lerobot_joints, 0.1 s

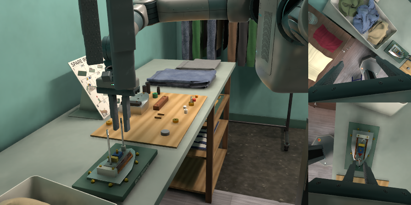R joints 89 18 -104 103 -94 76 10, 552 -20 142, 0 0 -100, 96 -26 0, 28. L joints 134 75 -105 110 -69 112 -112, 444 480 470, 0 0 -100, 50 -86 0, 128. Torso joints 782. Base. Camera 338 871 565, 11 -93 -35, -99 -10 -4
{"right_j1.pos": 89.1, "right_j2.pos": 18.5, "right_j3.pos": -103.7, "right_j4.pos": 102.7, "right_j5.pos": -94.2, "right_j6.pos": 76.5, "right_j7.pos": 10.3, "right_grip.pos": 22, "left_j1.pos": 134.4, "left_j2.pos": 74.7, "left_j3.pos": -104.6, "left_j4.pos": 110.2, "left_j5.pos": -68.7, "left_j6.pos": 112.2, "left_j7.pos": -111.6, "left_grip.pos": 100, "t1.pos": 782.4, "forward.pos": 0.0, "left.pos": 0.0, "turn_left.pos": 0.0}

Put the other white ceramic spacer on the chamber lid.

{"right_j1.pos": 93.8, "right_j2.pos": 19.5, "right_j3.pos": -101.5, "right_j4.pos": 104.8, "right_j5.pos": -89.2, "right_j6.pos": 79.2, "right_j7.pos": 10.2, "right_grip.pos": 24, "left_j1.pos": 133.6, "left_j2.pos": 74.7, "left_j3.pos": -103.6, "left_j4.pos": 110.2, "left_j5.pos": -68.9, "left_j6.pos": 112.4, "left_j7.pos": -111.5, "left_grip.pos": 100, "t1.pos": 782.7, "forward.pos": 0.0, "left.pos": 0.1, "turn_left.pos": 0.0}
